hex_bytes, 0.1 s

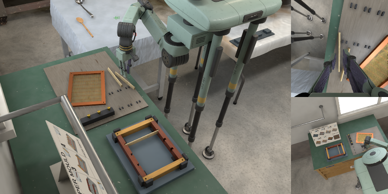R -64 902 1102, 0 100 0, -74 0 -67, 19. Base. Camera 990, 3 70 71, 100 -4 0

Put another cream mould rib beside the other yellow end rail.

8007F7816800800800D6C800800800
